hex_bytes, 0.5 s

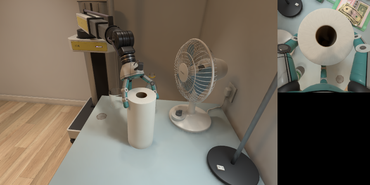R 3 342 502, 26 82 -51, -96 27 -5, 120, tips 0 -71 147, 68 39 147, -48 27 147. Camera 1279, 1 52 85, 100 -1 0

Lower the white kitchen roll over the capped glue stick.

80080080080080080000080079780281180C8037238857FE
